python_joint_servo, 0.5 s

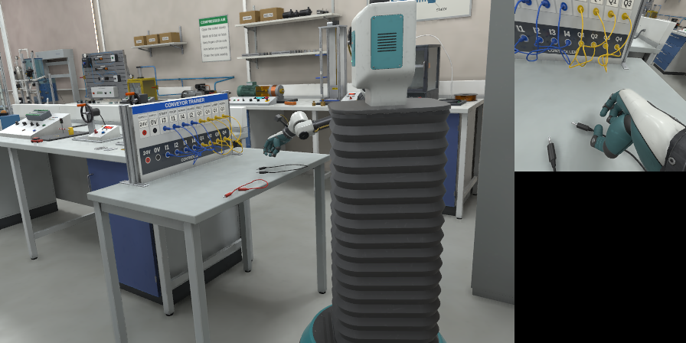R joints -18 37 94 4 -35 86, 404 -468 832, 40 26 -88, 59 -81 3, 8, tips 18 31 106, 18 64 108, 7 43 74, -10 40 66, -21 39 60. Torso joints 432. Base. Camera 238 1453 1256, 11 -96 -25, -99 -10 -6
arm.servo_j([-0.318, 0.654, 1.640, 0.075, -0.609, 1.497])
arm.gripper.move(0.008)
arm.move_thumb(0.018, 0.031, 0.106)
arm.move_index(0.018, 0.064, 0.108)
arm.move_middle(0.007, 0.043, 0.074)
arm.move_ring(-0.010, 0.040, 0.066)
arm.move_little(-0.021, 0.039, 0.060)
torso.move(0.432)
base.move(0.000, 0.000, 0.000)

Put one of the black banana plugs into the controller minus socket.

arm.servo_j([-0.293, 0.641, 1.606, 0.155, -0.595, 1.420])
arm.move_thumb(0.018, 0.030, 0.106)
arm.move_index(0.018, 0.063, 0.108)
